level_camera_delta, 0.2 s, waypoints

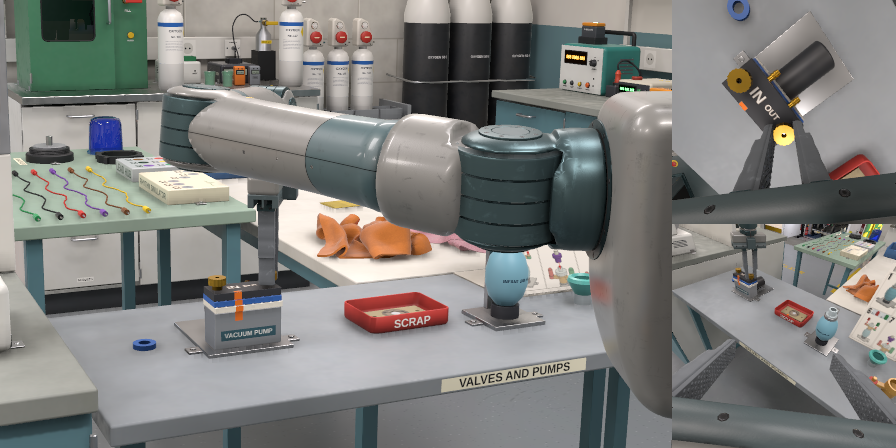R 474 292 1552, -74 51 44, 53 3 85, 128. L -98 456 1695, 0 100 0, 7 0 100, 25. Base. Camera 568, 0 22 98, 100 -2 0

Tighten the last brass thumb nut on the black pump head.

R500500500500500500500 L500500500500571500475 B500500500
